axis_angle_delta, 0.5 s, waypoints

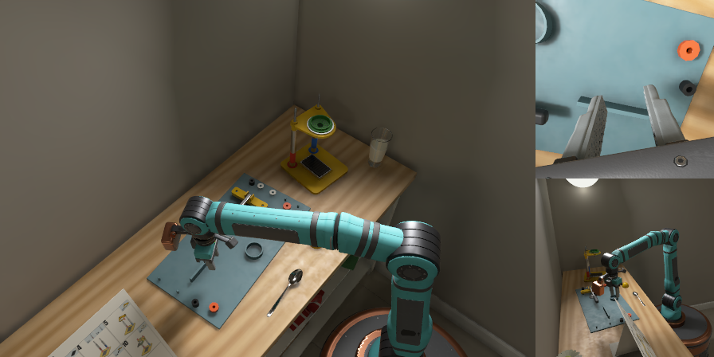R 496 455 134, -7 -6 -100, -80 61 2, 38. Base. Camera -181 640 1347, 56 -31 -77, -49 -87 0

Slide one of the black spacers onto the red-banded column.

position: -4.5 9.6 -5.9; rotation: 0.50 -0.60 0.63 6.2
base: 0.0 0.0 0.0
